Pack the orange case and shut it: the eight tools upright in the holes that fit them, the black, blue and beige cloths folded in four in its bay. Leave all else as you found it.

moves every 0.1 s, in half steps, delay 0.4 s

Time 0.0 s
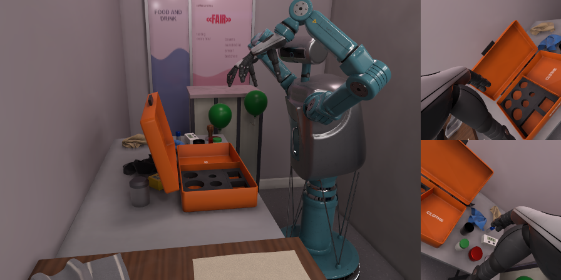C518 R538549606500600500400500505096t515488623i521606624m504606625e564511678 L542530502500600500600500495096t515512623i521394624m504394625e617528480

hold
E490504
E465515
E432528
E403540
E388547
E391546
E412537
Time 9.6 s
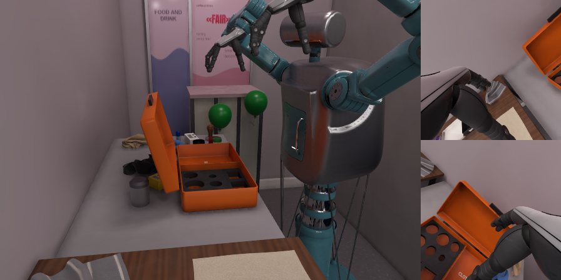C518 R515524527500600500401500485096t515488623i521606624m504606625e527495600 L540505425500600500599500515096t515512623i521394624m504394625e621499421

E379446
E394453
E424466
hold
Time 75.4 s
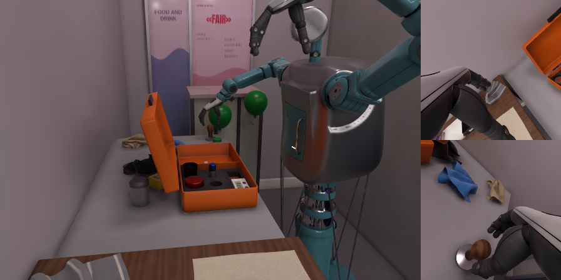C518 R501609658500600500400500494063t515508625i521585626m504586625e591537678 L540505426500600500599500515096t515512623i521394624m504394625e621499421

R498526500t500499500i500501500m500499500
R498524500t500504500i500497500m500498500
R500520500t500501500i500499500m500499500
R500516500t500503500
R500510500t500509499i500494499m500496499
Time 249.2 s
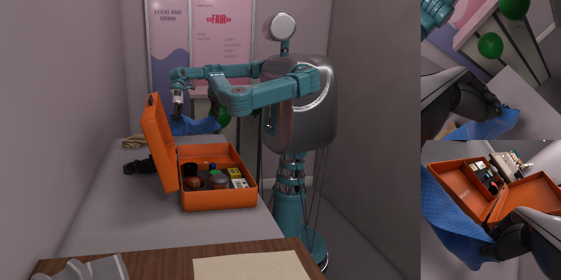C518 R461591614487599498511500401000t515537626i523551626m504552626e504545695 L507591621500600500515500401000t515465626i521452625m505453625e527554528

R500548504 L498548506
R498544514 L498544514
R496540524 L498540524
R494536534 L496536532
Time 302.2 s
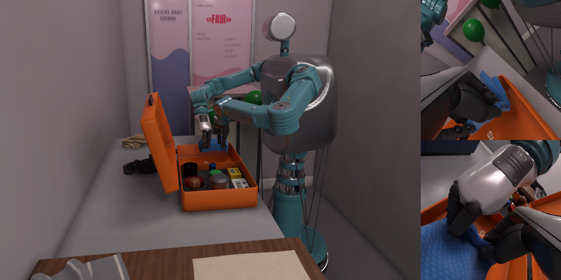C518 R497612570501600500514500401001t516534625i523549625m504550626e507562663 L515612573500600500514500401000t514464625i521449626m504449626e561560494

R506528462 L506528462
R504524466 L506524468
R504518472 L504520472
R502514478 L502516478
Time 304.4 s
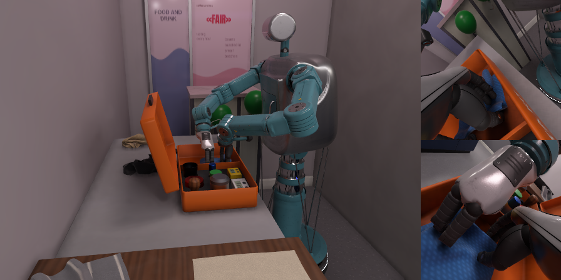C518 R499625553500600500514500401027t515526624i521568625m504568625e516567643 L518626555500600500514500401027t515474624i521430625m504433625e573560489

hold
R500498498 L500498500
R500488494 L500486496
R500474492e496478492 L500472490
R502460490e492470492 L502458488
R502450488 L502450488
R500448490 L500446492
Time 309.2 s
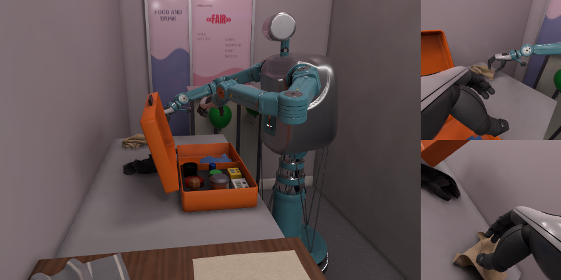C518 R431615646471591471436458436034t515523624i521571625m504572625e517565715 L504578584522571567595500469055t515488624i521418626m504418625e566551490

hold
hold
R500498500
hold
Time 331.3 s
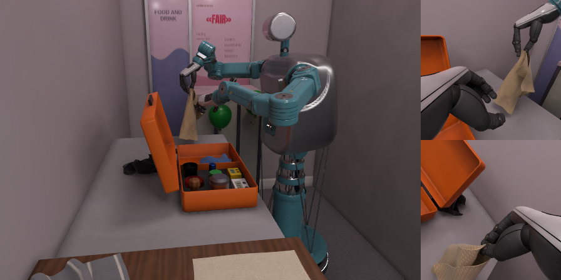C518 R474561634499600500410500457000t515538625i521549625m504548626e509545709 L499576594509568573598506482030t515475624i521432625m504429625e560553493

R500500498500478500500 L490494524504492504500e482514516
R500500496500478498500 L490496526504492504500e480514518
R500500496500478498500 L490496524504492506500e482518518
R502500498500476500500 L492496524504490504500
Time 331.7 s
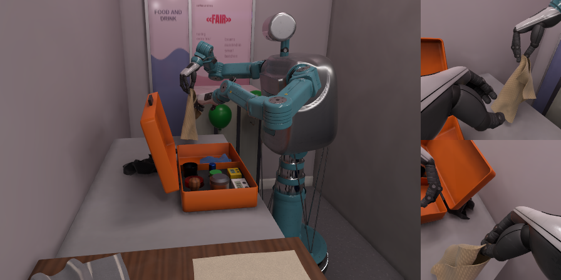C518 R474561633499600500418499442000t515539625i521549625m504548626e510546711 L497575599502566575599509489029t515475624i521432625m504430625e556556496

R502500498500476500500 L490494524506490504500
R500500498500478500500 L490494524506492504500
R500500498500478500500 L490496524504492504500
R500500498500478500500 L490496524504490504500
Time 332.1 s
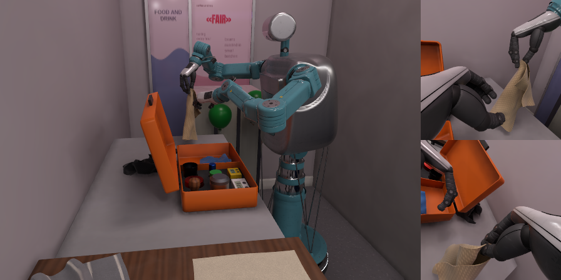C518 R474561632500600500429500429000t515539625i521549625m504548626e510547711 L495574604496563577599513495030t515476624i521431625m504431625e552560500

R500500498500478500500 L490496526504490506500
R500500496500478500500 L490496526504492504500
R500500496500476500500 L490496524504492504500
R500500498500476500500 L490496524504490504500
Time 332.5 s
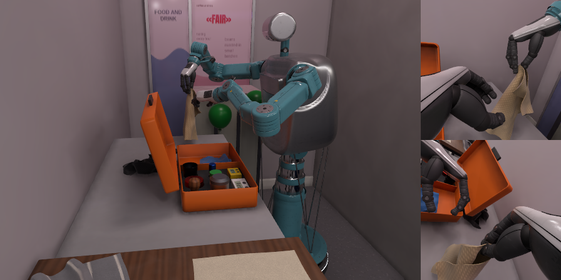C518 R474561632500600500442500418000t515539625i521549625m504548626e510548711 L492573609489560579599515502030t515476624i521431625m504431625e548565505

R500500498500478500500 L492496524504490504500
R502500498500480500500 L492494524504492504500e484512528
R500500498500480500500 L492496522504492504500e486510526
R500500498500482500500 L492496518504494504500
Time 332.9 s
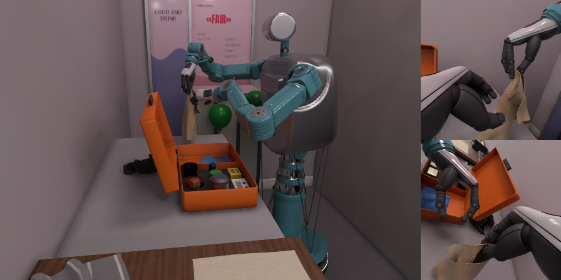C518 R474561631500600500457500410000t514539625i521549625m504548626e510548710 L490572615482558580598518509030t515476624i521431625m504431625e544570511

R500500498500484500500 L494498516502494502500
R500500498500488500500 L494498512502496502500
R500500500500492500500 L496498510502496502500
L498500506
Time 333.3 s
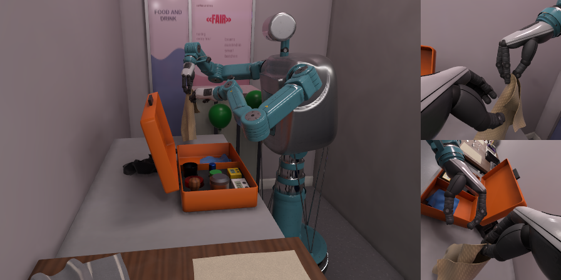C518 R474561631500600500472500404000t514539625i521549625m504548626e509549709 L488570620475554580597521516030t515476624i521431625m504431625e541573517

hold
hold
hold
hold
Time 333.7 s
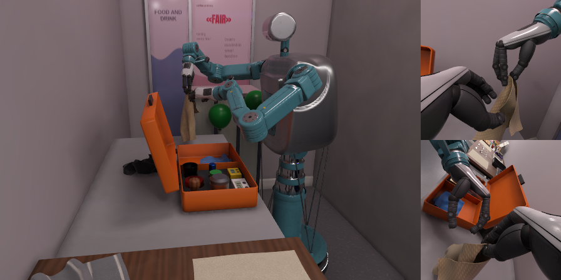C518 R474561631500600500479500402000t514539625i521549625m504548626e509549708 L487570622472553580596522519030t515476624i521431625m504431625e540575521

hold
hold
hold
hold
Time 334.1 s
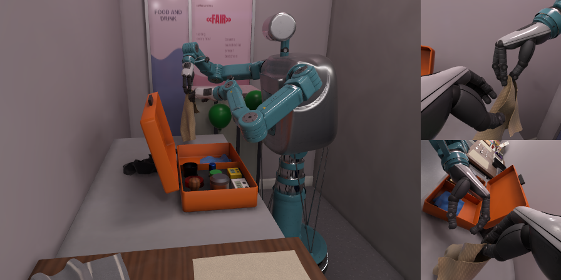C518 R474561631500600500479500402000t514539625i521549625m504548626e509549708 L487570622472553580596522519030t515476624i521431625m504431625e540575522

hold
hold
hold
hold
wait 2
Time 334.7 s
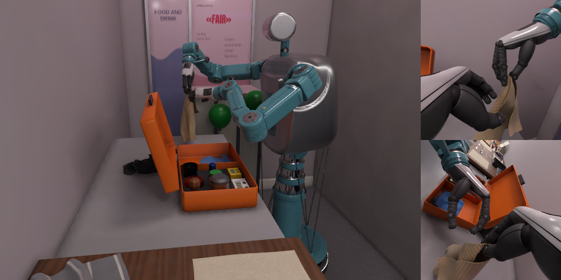C518 R474561631500600500479500402000t514539625i521549625m504548626e509549708 L487570622472553580596522519030t515476624i521431625m504431625e540575522

hold
hold
hold
hold
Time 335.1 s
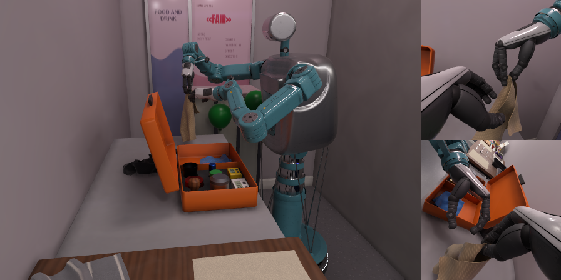C518 R474561631500600500479500402000t514539625i521549625m504548626e509549708 L487570622472553580596522519030t515476624i521431625m504431625e540575522

hold
hold
hold
hold
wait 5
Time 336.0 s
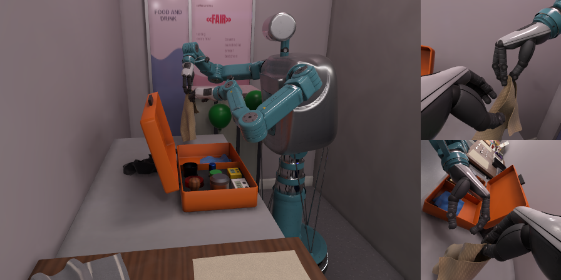C518 R474561631500600500479500402000t514539625i521549625m504548626e509549708 L487570622472553580596522519030t515476624i521431625m504431625e540575522

hold
hold
hold
hold
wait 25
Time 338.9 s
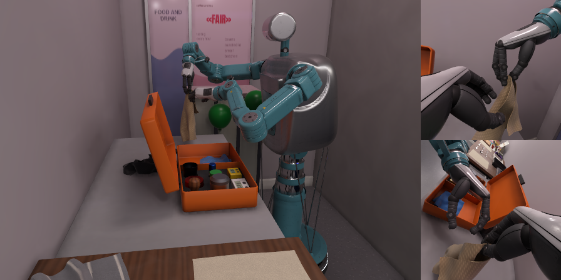C518 R474561631500600500479500402000t514539625i521549625m504549626e509549708 L487570622472553580596522519030t515476624i521431625m504431625e540575522

hold
hold
hold
hold
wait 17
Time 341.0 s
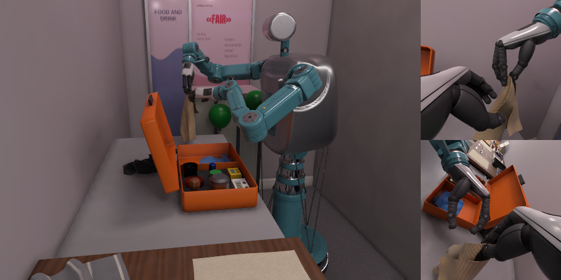C518 R474561631500600500479500402000t514539625i521549625m504548626e509549708 L487570622472553580596522519030t515476624i521431625m504431625e540575522

hold
hold
hold
hold
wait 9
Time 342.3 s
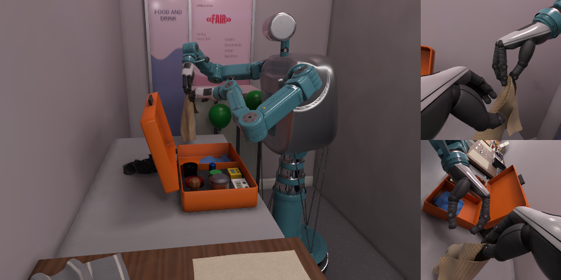C518 R474561631500600500479500402000t514539625i521549625m504548626e509549708 L487570622472553580596522519030t515476624i521431625m504431625e540575522

hold
hold
hold
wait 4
L498504504506504500500
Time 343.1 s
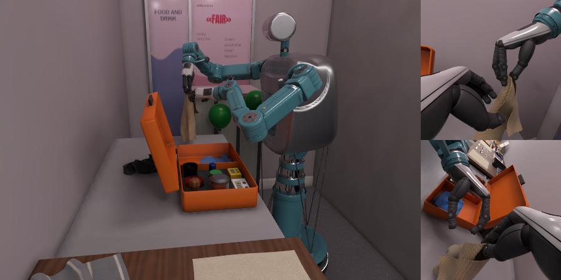C518 R474561631500600500479500402000t515539625i521549625m504548626e509549708 L487570622472553580596522519030t515476624i521431625m504431625e540575522

L494508510512506500500
L492514512516510500500
L490516516518512500500
L490518518516510500500
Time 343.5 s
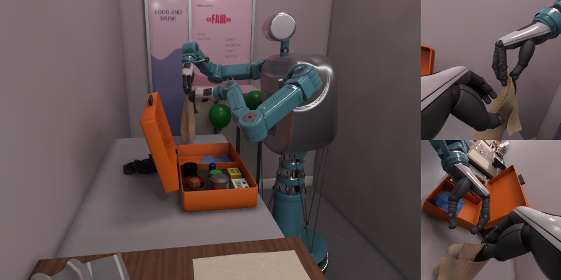C518 R474561631500600500479500402000t515539625i521549625m504548626e509549708 L487570623472552580596522519030t515476624i521431625m504431625e540575522

L492514522512506500500
L494512524508504500500
L494510524
L496510520
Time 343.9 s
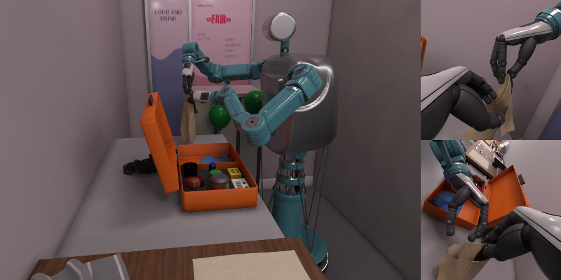C518 R474561631500600500479500402000t515539625i521549625m504548626e509549708 L485573626479543588597519514030t515476624i521431625m504431625e542579522

L496508516
L498506512
L498504510e492498506
Le494496502
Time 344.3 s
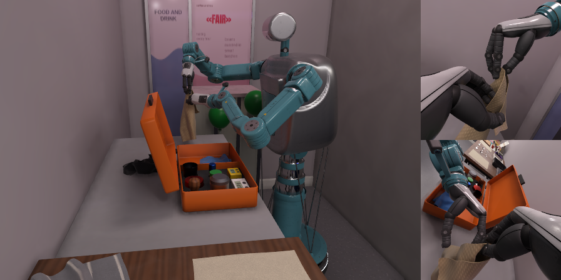C518 R474561631500600500479500402000t515539625i521549625m504548626e509549708 L484575631481538590597519513030t515476624i521431625m504431625e543583526

hold
hold
hold
R500500500
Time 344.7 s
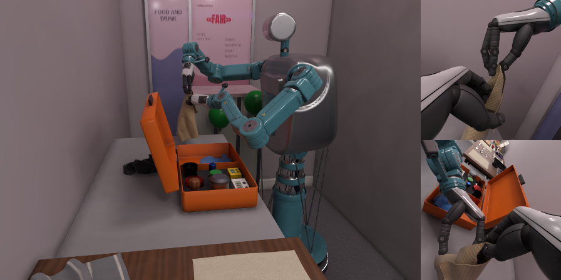C518 R474561631500600500479500402000t515539625i521549625m504548626e509549708 L483576633481539590597519513030t515476624i521431625m504431625e542584528

hold
hold
hold
hold
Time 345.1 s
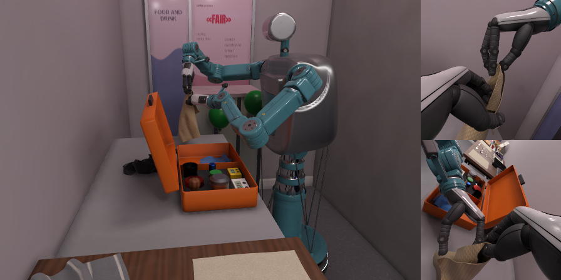C518 R474561631500600500479500402000t515539625i521549625m504548626e509549708 L483576633481539590597519513030t515476624i521431625m504431625e542584528

hold
hold
hold
hold
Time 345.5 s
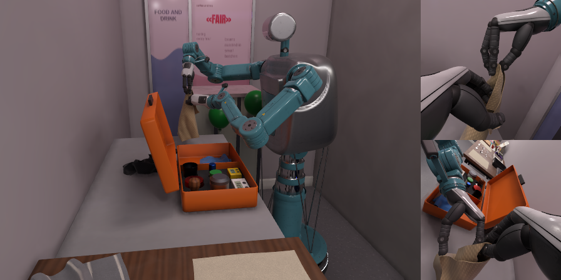C518 R474561631500600500479500402000t515539625i521549625m504548626e509549708 L483576633481539590597519513030t515476624i521431625m504431625e542584528

hold
hold
hold
hold
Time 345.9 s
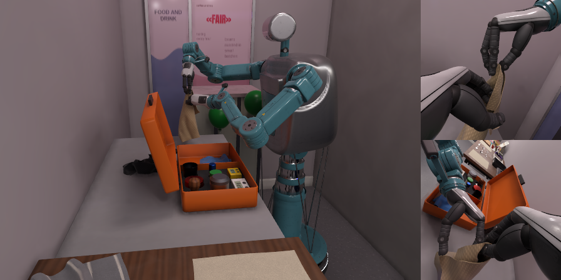C518 R474561631500600500479500402000t515539625i521549625m504548626e509549708 L483576633481539590597519513030t515476624i521431625m504431625e542584528

hold
hold
hold
hold
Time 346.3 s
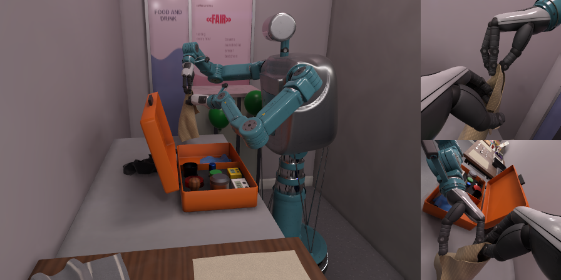C518 R474561631500600500479500402000t515539625i521549625m504548626e509549708 L483576633481539590597519513030t515476624i521431625m504431625e542584528

hold
hold
hold
hold
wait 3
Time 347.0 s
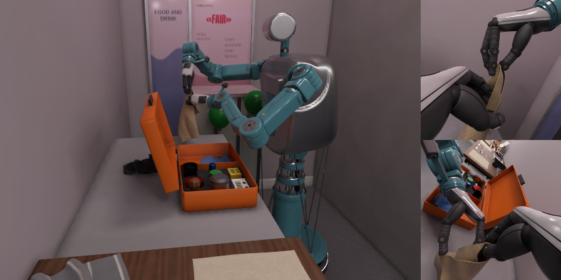C518 R474561631500600500479500402000t515538625i521549625m504548626e509549708 L483576633481539590597519513030t515476624i521431625m504431625e542584528

hold
hold
hold
hold
hold
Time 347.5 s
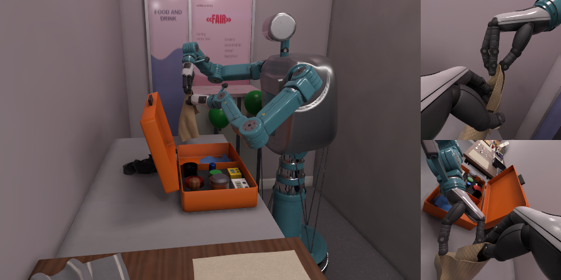C518 R474561631500600500479500402000t515538625i521549625m504548626e509549708 L483576633481539590597519513030t515476624i521431625m504431625e542584528

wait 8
Lt500497500i500504500m500504500
L498500500t500496500i500505500m500505500
L496500500i500505500m500505500
Lt500496500i500505500m500505500
L498500502t500497500i500505500m500505500
L498500502t500497500i500505500m500505500
L496500500t500497500i500505500m500505500
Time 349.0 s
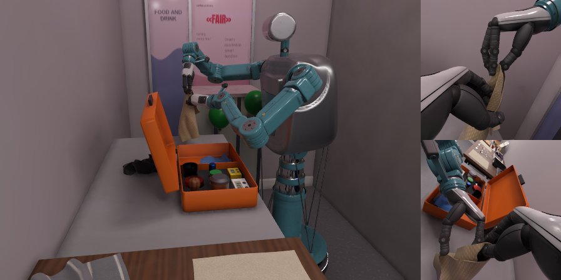C518 R474561631500600500479500402000t515538625i521549625m504548626e509549708 L483576633481539590597519513024t515473624i521434625m504435625e542584528

Lt500496500i500505500m500505500
L498498500i500505500m500505500
L498500502t500496500i500506500m500505500
L496500502t500496500i500506500m500505500
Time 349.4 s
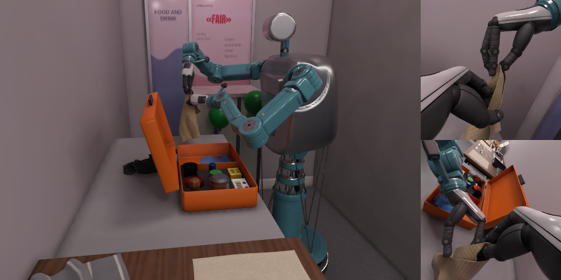C518 R474561631500600500479500402000t515538625i521549625m504548626e509549708 L482576634481539590597519513015t515470624i521440625m504440625e541584529

Lt500496500i500506499m500505500
Lt500496501i500506499m500505500
Lt499496500i500505499m500505500
Lt499495500
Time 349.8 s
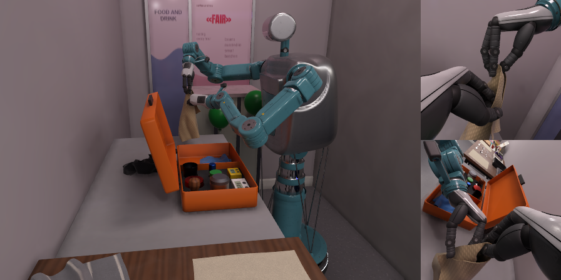C518 R474561631500600500479500402000t515538625i521549625m504548626e509549708 L482576634481539590597519513004t516465624i521446626m504446625e541583529

Lt500492500
Lt500494498m500502499
Lt501489497i499506498m500503498
Lt501485494i499509496m501505497
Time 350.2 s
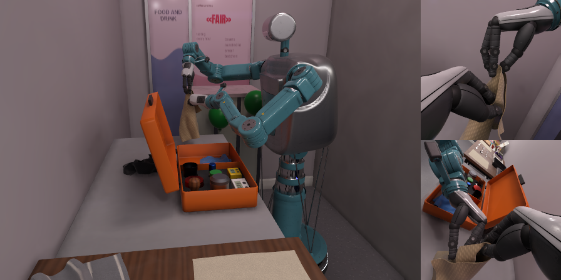C518 R474561631500600500479500402000t515538625i521549625m504548626e509549708 L481576634481539590597519513000t515463625i521450626m504452626e541583529

Lt502484494i499509496
hold
hold
hold
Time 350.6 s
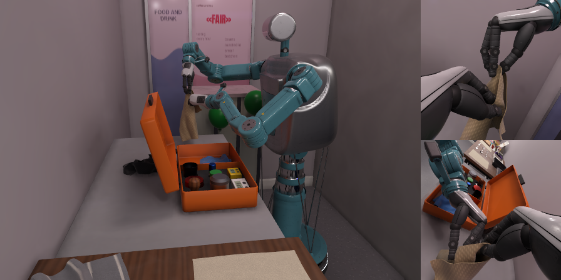C518 R474561631500600500479500402000t515538625i521549625m504548626e509549708 L481576634481539590597519513000t515463626i521451625m504453626e541583529

hold
hold
hold
hold
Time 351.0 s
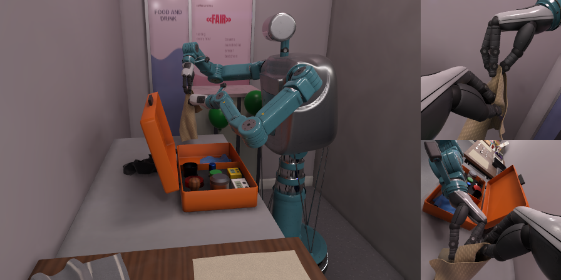C518 R474561631500600500479500402000t515538625i521549625m504548626e509549708 L481576634481539590597519513000t515462625i522452625m505453625e541583529

hold
hold
hold
hold
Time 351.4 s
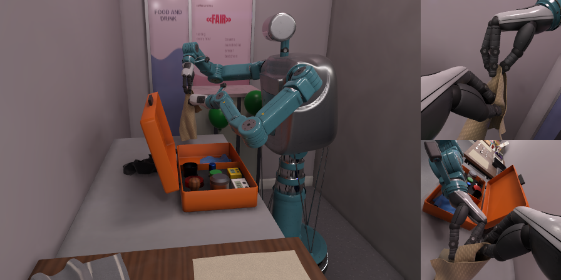C518 R474561631500600500479500402000t515538625i521549625m504548626e509549708 L481576634481539590597519513000t515462625i522452625m505453625e541583529

hold
hold
hold
hold
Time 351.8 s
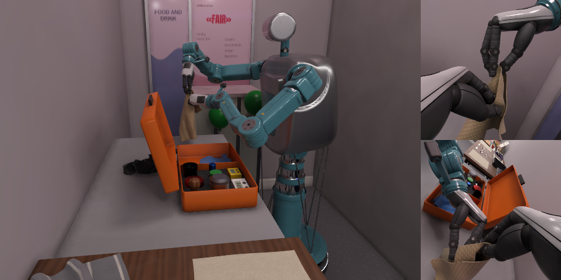C518 R474561631500600500479500402000t515538625i521549625m504548626e509549708 L481576634481539590597519513000t515462625i522452625m505453625e541583529

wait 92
R500498502498506498500 L500496496496498500500
R500496504496512494500 L500490492494498500500
R498494508494518492500 L502486490492498498500
R498492510494522492500 L502484488490498498500
R498490510492524490500 L500484486488498498500
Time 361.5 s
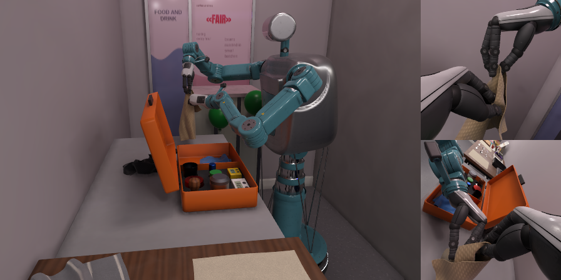C518 R474561631500600500479500402000t515538625i521549625m504548626e509549708 L481576634481539590597519513000t515462625i522452625m505453625e541583529

R498490510492524490500e508494518 L500482484488496498500
R498492510492526490500 L502482484488496498500
R498492510492526490500 L502480484488498498500
R498492510492524490500 L502480486488498500500
